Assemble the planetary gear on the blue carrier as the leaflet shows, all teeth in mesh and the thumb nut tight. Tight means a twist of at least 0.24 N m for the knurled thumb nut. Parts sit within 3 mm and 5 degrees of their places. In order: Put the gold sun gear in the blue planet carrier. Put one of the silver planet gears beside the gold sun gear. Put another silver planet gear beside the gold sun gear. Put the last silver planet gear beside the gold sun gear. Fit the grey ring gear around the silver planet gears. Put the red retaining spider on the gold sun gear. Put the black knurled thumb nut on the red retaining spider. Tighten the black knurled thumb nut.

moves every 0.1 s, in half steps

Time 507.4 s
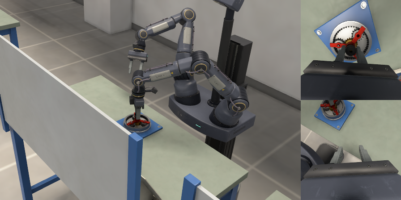C532 R491763732487582444403500523048e567696799 L499788658501600500508500400031e571701653

L500498500500608500500
L500498500500610500500
L500498500500608500500
L500498500500612500500
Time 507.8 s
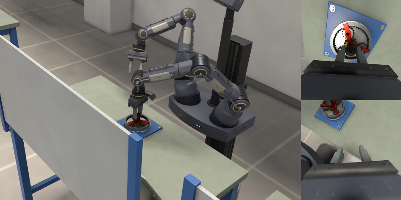C532 R491763732487582444403500523048e567696799 L498788658501600499435500424031e571702648

L500498500502610500500
L500498500502608500500
L500498500502610500500
L500498500502612500500
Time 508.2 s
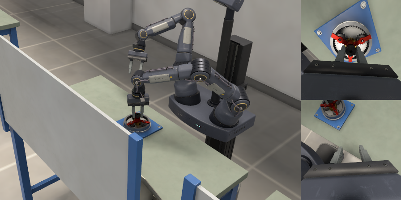C532 R491763732487582444403500523048e567696799 L498788658500600500400500494031e571705642

L500498500502610500500
L502498500500608500500
L502498500500608500500
L502498500500610500500
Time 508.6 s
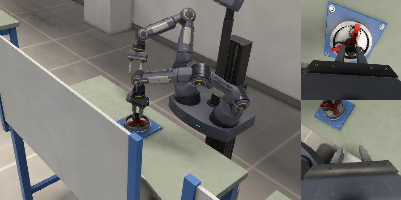C532 R491763732487582444403500523048e567696799 L498788658500600500425501566031e571708637

L502498500500610500500
L502498500502610500500
L502498500502610500500
L502498500500602500510
